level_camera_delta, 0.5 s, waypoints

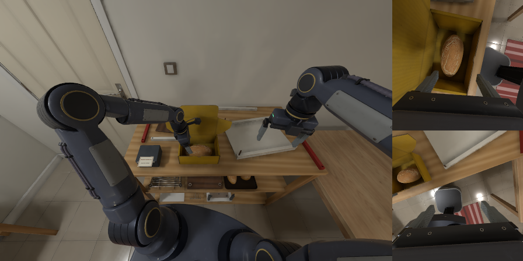R 292 376 289, 0 100 0, 97 0 -25, 110. L -36 577 417, 26 97 3, 11 0 -99, 90. Base. Head 14 48. Camera 1586, 0 75 67, 100 0 0

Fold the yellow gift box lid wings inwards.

R500500500 L500500500 B461492648
